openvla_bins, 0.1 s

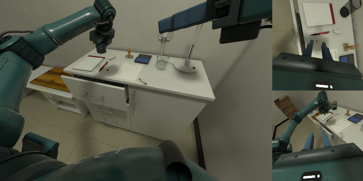R 64 -123 187, -72 -13 68, 66 -44 62, 27. L -189 -227 542, -37 30 88, 60 -65 47, 28. Camera 600, 0 -72 -70

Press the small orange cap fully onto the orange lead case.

128 128 128 128 128 128 62 128 130 139 122 119 119 66
